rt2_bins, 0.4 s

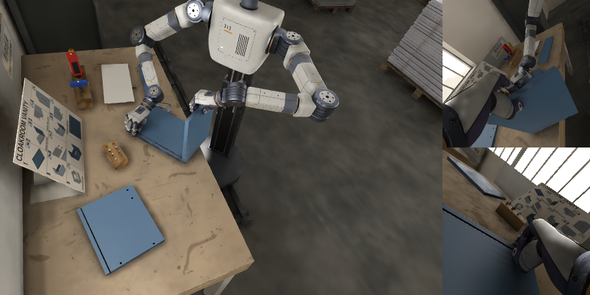R 538 -272 864, 45 -4 -89, 89 -9 45, 0, tips 21 44 80, 17 50 125, 6 44 74, -10 40 66, -22 39 60. L 446 15 1112, -2 -20 -98, 7 98 -20, 9, tips 16 -32 124, 20 -57 125, 9 -57 125, -13 -58 122, -27 -60 109. Base. Camera 1221 338 1888, -63 -16 -76, -43 89 16

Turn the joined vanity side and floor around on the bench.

0 110 115 128 128 128 118 255 128 128 128 128 129 129 128 128 128 128 128 128 128 128 128 170 124 129 127 129 76 255 128 128 128 128 128 128 128 128 128 128 128 128 128 128 128 128 128 128
